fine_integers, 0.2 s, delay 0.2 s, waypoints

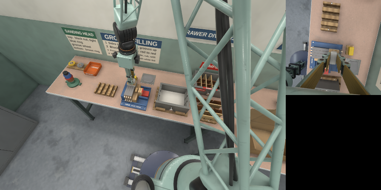R 528 423 134, -1 0 -100, 100 -1 -1, 24. Camera 47 226 761, 51 12 -85, 23 -97 0
52815,42292,13388,-22251,-22119,89,2446

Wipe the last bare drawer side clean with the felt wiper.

44322,42316,12976,-22372,-22245,55,1153
